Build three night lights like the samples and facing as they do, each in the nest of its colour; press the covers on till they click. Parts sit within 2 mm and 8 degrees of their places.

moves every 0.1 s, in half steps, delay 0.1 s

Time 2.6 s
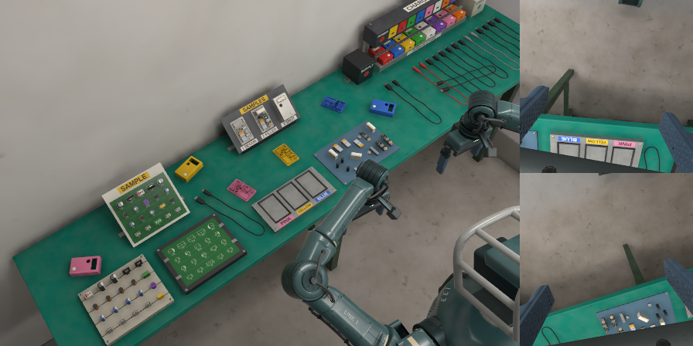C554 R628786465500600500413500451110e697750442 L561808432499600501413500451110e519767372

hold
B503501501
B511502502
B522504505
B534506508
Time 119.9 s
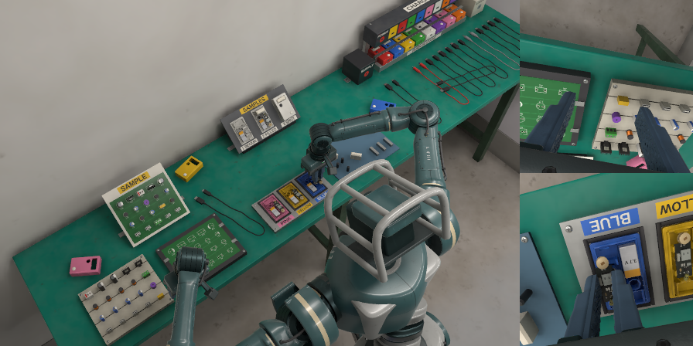C554 R538856502499600500420499440012e612789507 L439836398476596510421486440060e451805321

hold
hold
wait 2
R501504502
R502508504
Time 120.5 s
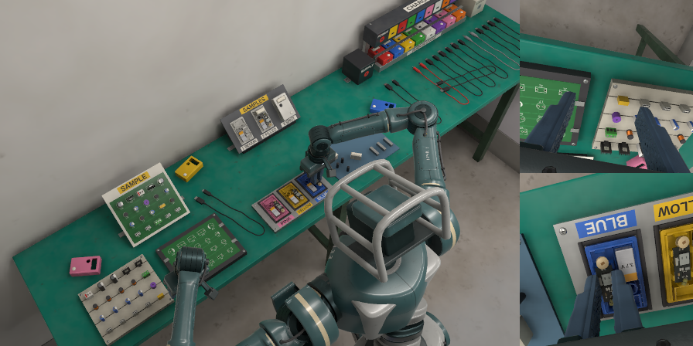C554 R538856502499600500420499440012e612790508 L439836398476596510421486440060e451805321

R502510504
R501508502
hold
hold
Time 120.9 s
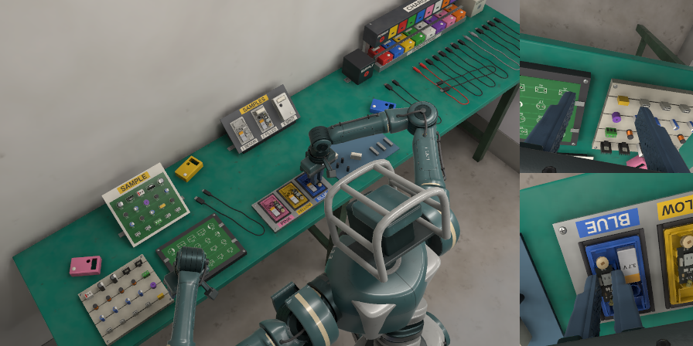C554 R538858502499600500420499440012e612790508 L439836398476596510421486440060e451805321

hold
R500500500499500498506
hold
hold
hold
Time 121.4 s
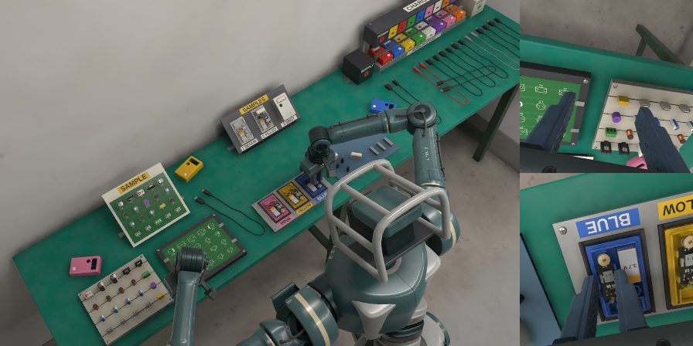C554 R538858502499600499420499440018e612790508 L439836398476596510421486440060e451805321

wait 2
R499490498
R502482499
R511476506e515486495
R526480515e533488495
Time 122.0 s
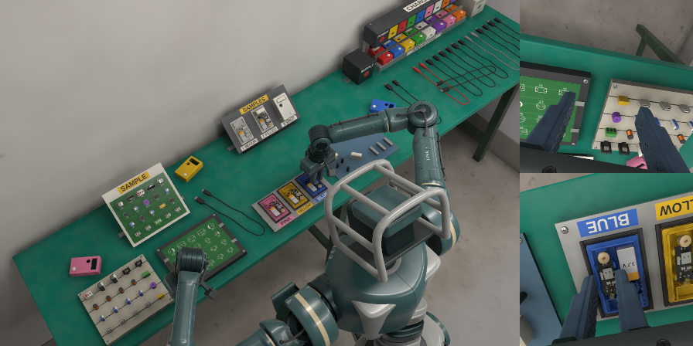C554 R539855502499600500420499440018e613789507 L439836398476596510421486440060e451805321

R550484524e551496493
R570492535e570508491
R584498544e588516486
R590504546e588520482
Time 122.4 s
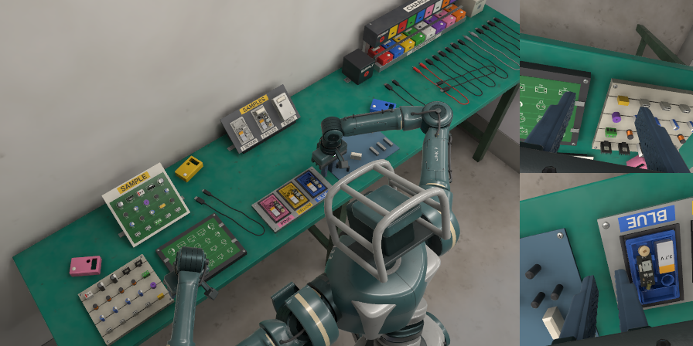C554 R552853509499600500420499440018e627790505 L439836398476596510421486440060e451805321

R581510541500502500500e578520479
R564514533
R542516521
R523516512
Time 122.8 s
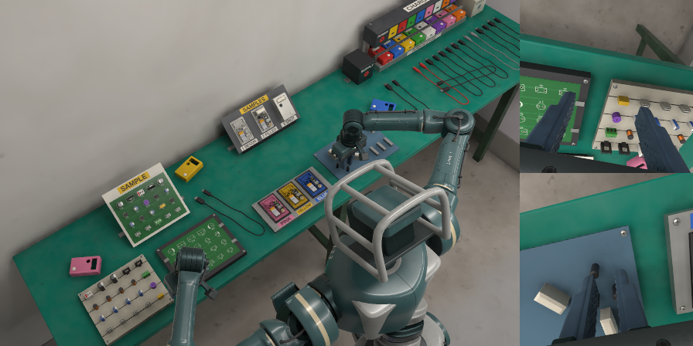C554 R566856517499600500420499440018e639794502 L439836398476596510421486440060e451805321

hold
R501504502
hold
hold
R500504500
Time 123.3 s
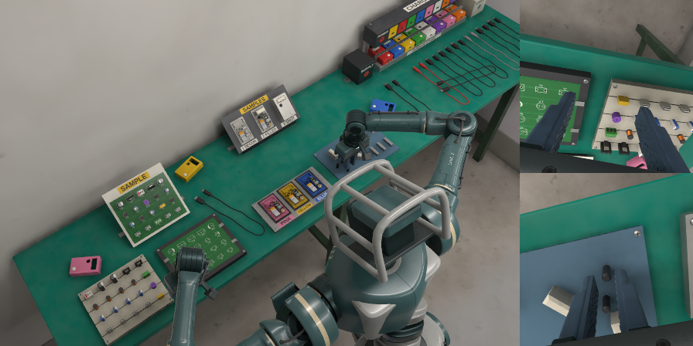C554 R566857517499600500420499440018e640795502 L439836398476596510421486440060e451805321

R498510501503500501500
R498518501
R500524500
hold
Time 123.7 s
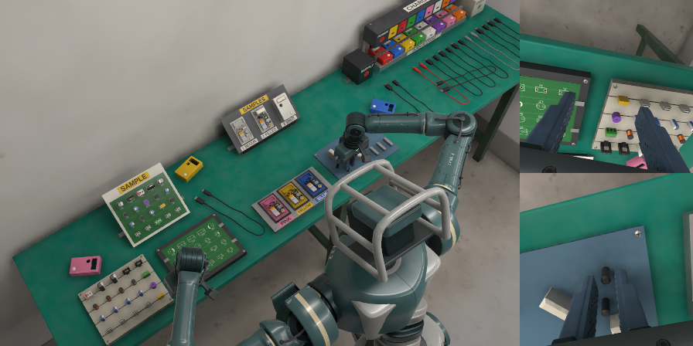C554 R566860517499600501420499440018e640796502 L439836398476596510421486440060e451805321

R500506500
hold
hold
R500500500500498500490
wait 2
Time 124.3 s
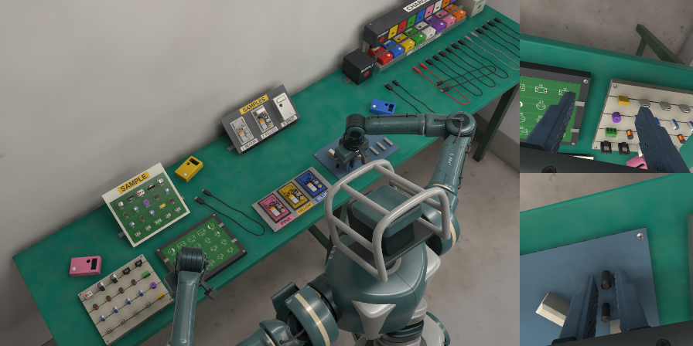C554 R566861517499600501420499440009e640796502 L439836398476596510421486440060e451805321

hold
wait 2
R500488500
R500476500
R498458501
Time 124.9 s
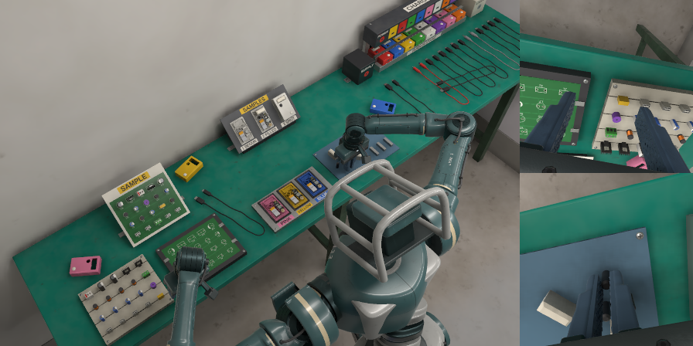C554 R566859517499600501420499440009e640795502 L439836398476596510421486440060e451805321

R495446498
R475448487e482474503
R451458473e459470511
R425472458e429466518
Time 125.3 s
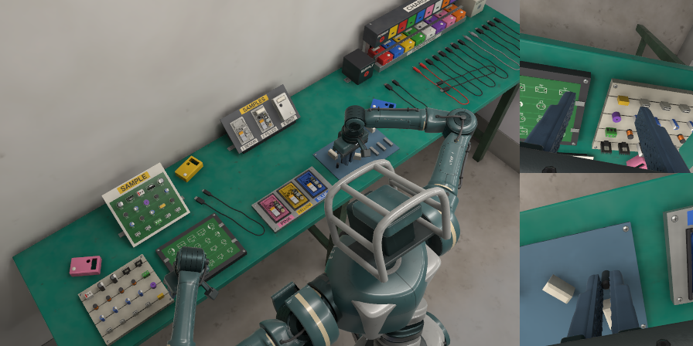C554 R561849515499600501420499440009e636791502 L439836398475596510421486440060e451805321

R408480448
R399488443
R397492442
R397496442e393478505
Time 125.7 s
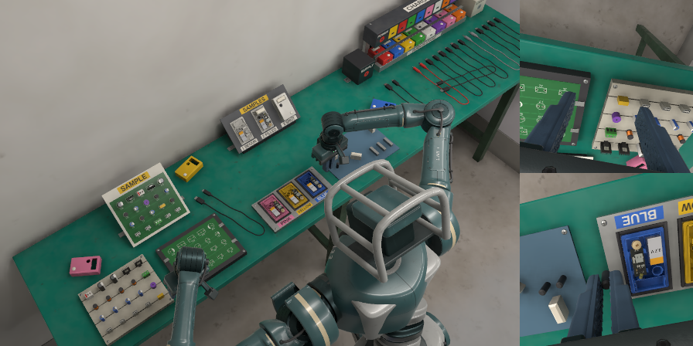C554 R541845503499600501420500440009e617785506 L439836398476596510421486440060e451805321

R397498442e392478497
R397500442e390482488
R397502444
R399504443
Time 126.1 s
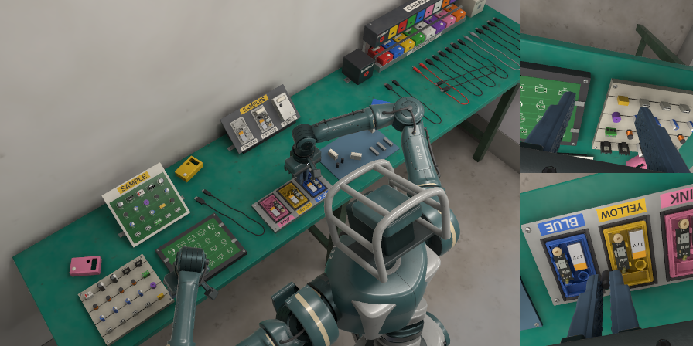C554 R517845489499600500420500440009e594782504 L439836398476596510421486440060e451805321

R402508444
R414516452
R429520461
R454522474e452508479
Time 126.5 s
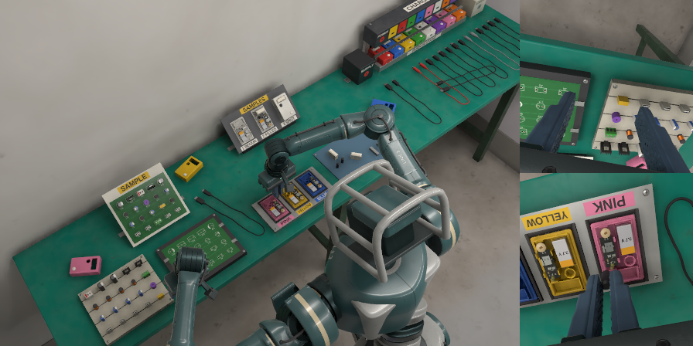C554 R500849480499600500420499440009e575784498 L439836398476596510421486440060e451805321

R475520487
R492512497
hold
hold
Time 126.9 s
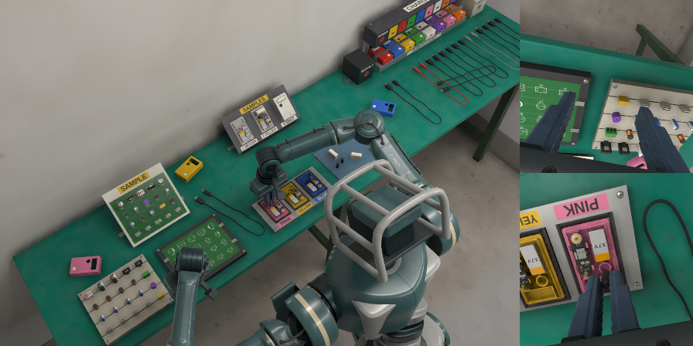C554 R499851479499600500420499440009e571785497 L439836398476596510421486440060e451805321

R500500500
hold
R500504500
R501508502500502500500
R501514502499502498500
R501516502
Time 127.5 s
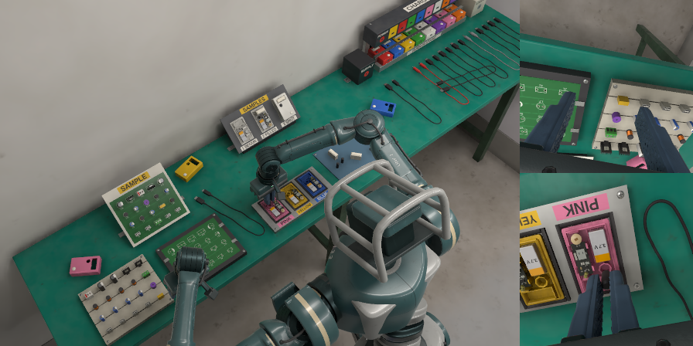C554 R499852479499600500420499440009e571786497 L439836398476596510421486440060e451805321

R500520500
R500520500498500501500
R500518500
R501514502
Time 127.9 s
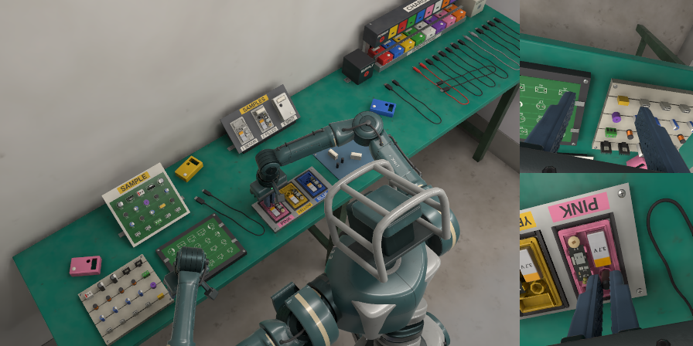C554 R499856479499600499420499440009e571788497 L439836398476596510421486440060e451805321

hold
hold
R500500500
hold
R500500500500500500506
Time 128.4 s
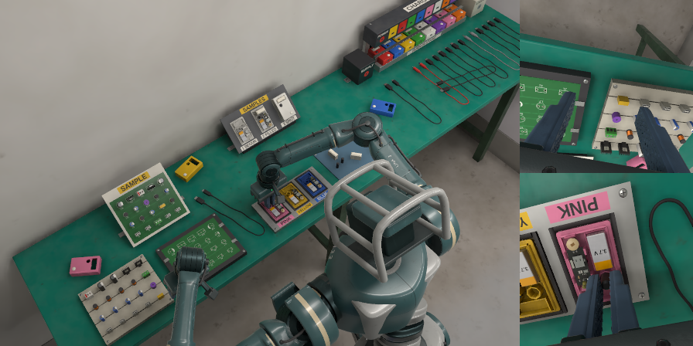C554 R499857479499600499420499440009e571789498 L439836398476596510421486440060e451805321

hold
hold
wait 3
R500488500
R503476501
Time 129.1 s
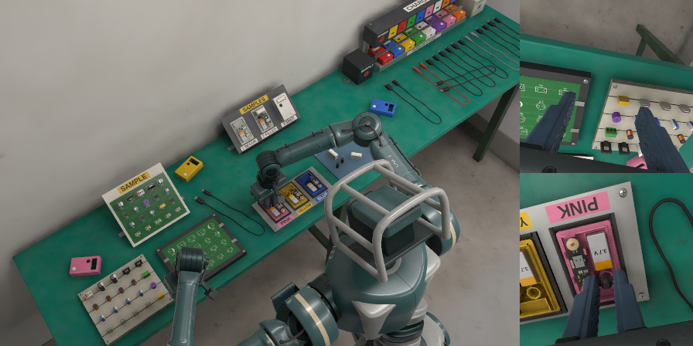C554 R499857479499600499420499440015e571788498 L439836398476596510421486440060e451805321

R509464507500504500500
R522462516500508500505
R548468536500518500500e553472516
R575476553500526500500
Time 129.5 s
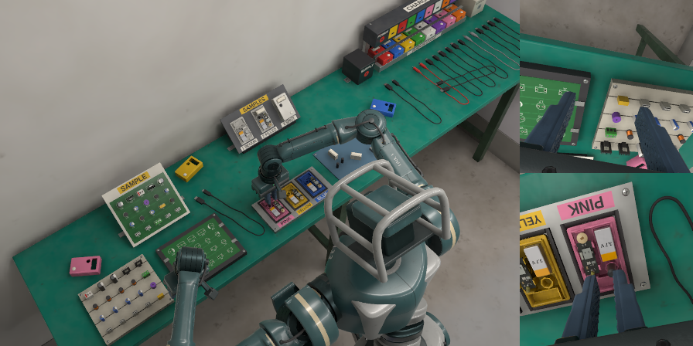C554 R504850483499600499416499446020e577784499 L439836398476596510421486440060e451805321

R590484563500536500500
R597492567499540498500
R597498569499538498500
R599500568502536499500e603498512
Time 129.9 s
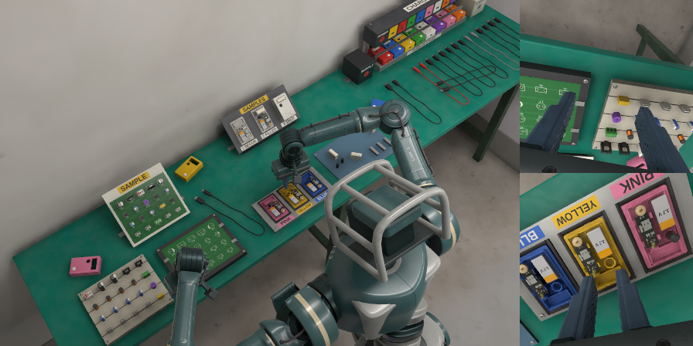C554 R523847497499600499405499469020e598783505 L439836398476596510421486440060e451805321

R600502570502534499500e603502506
R597504567500534500500e598510501
R597512567499538498500e592516497
R591518565499540498500e584518492
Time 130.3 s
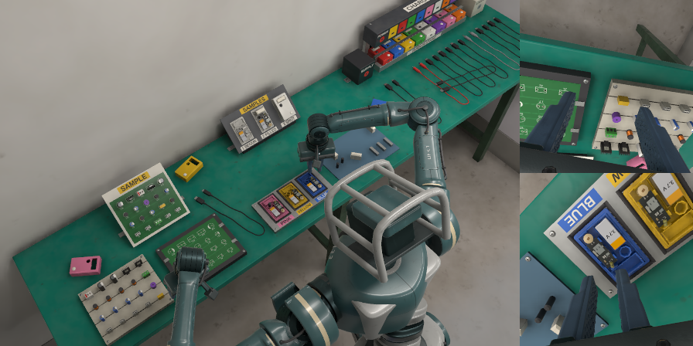C554 R544848511498600500400498495020e619785506 L439836398476596510421486440060e451805321

R578528555500532500500
R563536545502520499500
R540536526501512497500
R518528512499508498500
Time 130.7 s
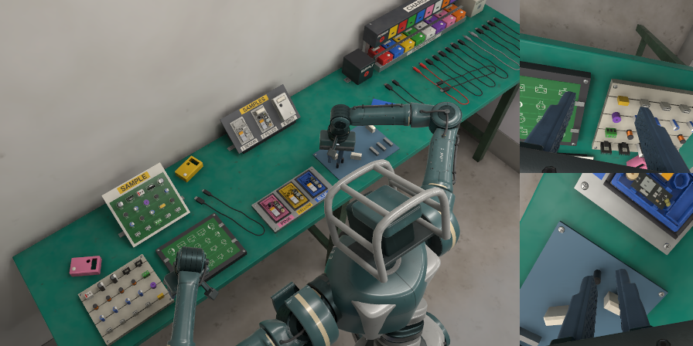C554 R557855521499600500401499513020e630790504 L439836398476596510421486440060e451805321

R506516504500504500500
hold
hold
hold
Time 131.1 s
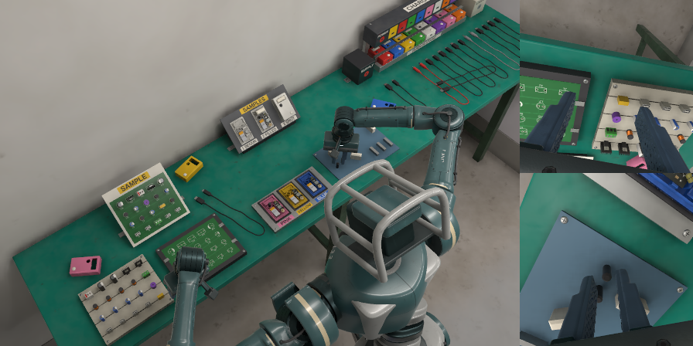C554 R558857521499600500401499514020e631791504 L439836398476596510421486440060e451805321

R497502499
R496506502
R498516501
R500524500
